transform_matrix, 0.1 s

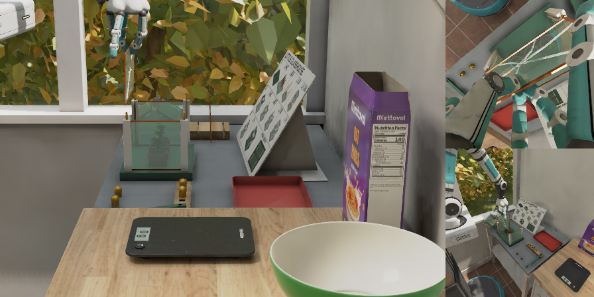R 430 129 309, 0 0 -100, 100 10 0, 0, tips 0 -5 145, 94 -30 144, 5 7 147, -6 7 146, -93 -30 144. Base. Camera 809 -1714 594, -7 96 -28, 100 8 1
matrix: -0.098 0.995 0.001 0.430 0.995 0.098 -0.002 0.129 -0.002 0.000 -1.000 0.309; gripper: 0.000; thumb: 0.000 -0.005 0.145; index: 0.094 -0.030 0.144; middle: 0.005 0.007 0.147; ring: -0.006 0.007 0.146; little: -0.093 -0.030 0.144
base: 0.000 0.000 0.000

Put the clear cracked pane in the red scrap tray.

matrix: -0.098 0.995 0.004 0.435 0.995 0.098 0.005 0.121 0.005 0.004 -1.000 0.311; gripper: 0.023; thumb: 0.000 0.022 0.123; index: 0.098 -0.032 0.140; middle: -0.011 -0.015 0.127; ring: 0.011 -0.015 0.125; little: -0.091 -0.030 0.145
